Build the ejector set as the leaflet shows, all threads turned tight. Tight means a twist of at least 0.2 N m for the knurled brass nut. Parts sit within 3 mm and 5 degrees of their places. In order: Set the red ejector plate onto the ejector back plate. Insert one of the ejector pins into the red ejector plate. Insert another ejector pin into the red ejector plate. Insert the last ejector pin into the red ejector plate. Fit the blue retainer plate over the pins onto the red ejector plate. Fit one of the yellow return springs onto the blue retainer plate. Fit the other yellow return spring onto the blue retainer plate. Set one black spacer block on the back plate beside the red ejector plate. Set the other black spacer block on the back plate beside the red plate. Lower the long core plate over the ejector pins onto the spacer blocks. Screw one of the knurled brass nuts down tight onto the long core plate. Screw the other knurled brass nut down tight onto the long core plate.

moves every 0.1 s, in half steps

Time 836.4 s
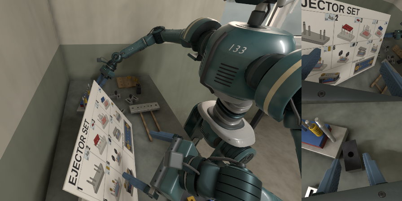C536 R424633467445574462444501583042e519556498 L497585308428540557550473582110e602600272

hold
R500500500500500500460
R500500500500500500460
R500500500500500500460
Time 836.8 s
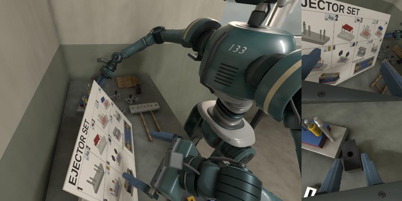C536 R424633467445574462444500583036e519556498 L497585308428540557550473582110e602600272

hold
hold
hold
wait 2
R500486500
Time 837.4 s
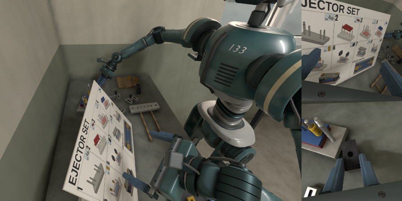C536 R424633467445574462444500583028e519556498 L497585308428540557550473582110e602600272

R498470499
R486440500499506502500
R475420497499512502500
R456408486500518503500
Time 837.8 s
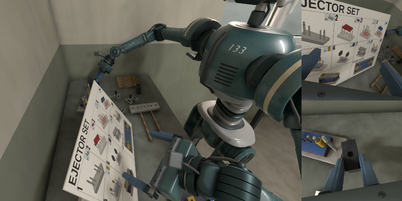C536 R420621467444575466449501586028e520552499 L497585308428540557550473582110e602600272

R441412473499518502500
R428420460498516503500
R430430454499514502500
R445442457499510502500
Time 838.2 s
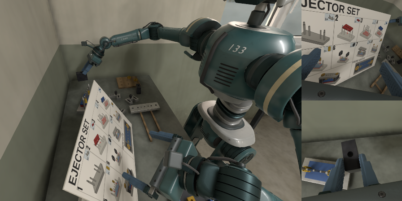C536 R406606459440575472459501591028e512550494 L497585308428540557550473582110e602600272

R461456468499506502500
R481474485
R495488494
R500496500
hold
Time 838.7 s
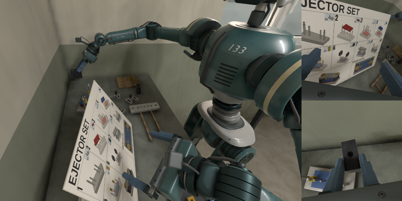C536 R402602456440575473460501592028e507550490 L497585308428540557550473582110e602600272

B499501500
R501496498500500503500 B491505500
B478513500
B466521500
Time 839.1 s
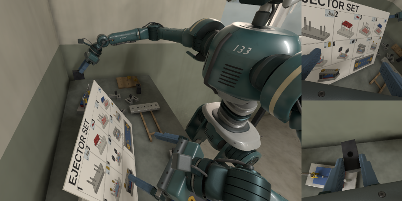C536 R408603454440575473460501592028e512550489 L503585306428540557550473582110e606600271

B460526500
B461525500
R500498500499500502500 B470519500
B485509500
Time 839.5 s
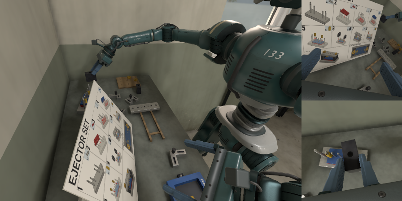C536 R426602449439574473460500592028e530550484 L521585301428540557550473582110e624600266

hold
hold
hold
hold
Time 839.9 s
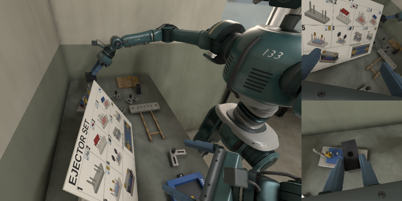C536 R425602450439575473460501592028e530550484 L520585301428540557550473582110e625600266

hold
hold
hold
hold
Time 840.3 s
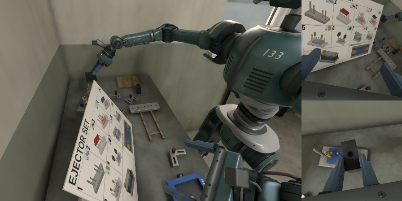C536 R425602450439575473460501592028e530550484 L520585301428540557550473582110e625600266

R502494480499504502500
R499494456499508502500
R498494430500512500500
R496492419500516500500
